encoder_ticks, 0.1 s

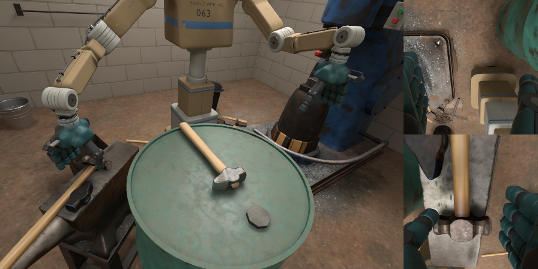R joints 10 50 45 55 -70 100, 355 -697 68, 1 1 -100, -68 -73 -1, 107, tips 0 -68 181, 43 65 183, 14 65 183, -14 65 183, -43 65 183. L joints 51 14 60 16 -108 98, 653 241 295, 0 0 -100, 0 -100 0, 156, tips 0 97 180, 43 -93 183, 14 -93 183, -14 -93 183, -43 -93 183. Torso joints 635. Camera 1063 -627 647, -68 45 -58, 50 86 9
2163,2621,2556,2668,1247,3189,107,0,-68,181,43,65,183,14,65,183,-14,65,183,-43,65,183,2625,2206,2726,2229,815,3162,156,0,97,180,43,-93,183,14,-93,183,-14,-93,183,-43,-93,183,635

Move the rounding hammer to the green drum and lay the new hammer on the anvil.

2185,2603,2504,2650,1273,3168,108,0,-68,181,43,66,183,14,66,183,-14,66,183,-43,66,183,2624,2206,2727,2229,814,3162,156,0,97,180,43,-93,183,14,-93,183,-14,-93,183,-43,-93,183,635
